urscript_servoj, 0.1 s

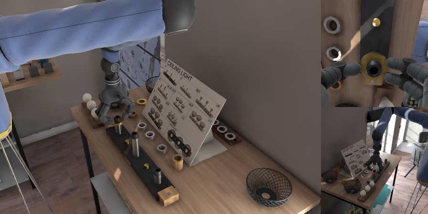R joints 100 23 -121 124 -63 -7 6, 561 -53 93, 0 0 -100, -100 0 0, 43, tips 0 -35 159, 15 30 161, -15 30 160. Torso joints 827. Base. Camera 179 -1085 877, 42 72 -55, 86 -51 -2
servoj([1.7395, 0.4035, -2.1070, 2.1581, -1.0940, -0.1246, 0.1093])
rq_move(183)
set_thumb([0.000, -0.035, 0.159])
set_index([0.015, 0.030, 0.161])
set_middle([-0.015, 0.030, 0.160])
set_torso([0.827])
set_base([0.000, 0.000, 0.0000])

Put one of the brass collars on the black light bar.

servoj([1.6961, 0.3956, -2.1303, 2.1297, -1.0726, -0.1677, 0.0868])
rq_move(208)
set_thumb([0.000, -0.027, 0.156])
set_index([0.015, 0.024, 0.158])
set_middle([-0.015, 0.024, 0.158])
set_torso([0.829])
set_base([0.000, 0.000, -0.0001])
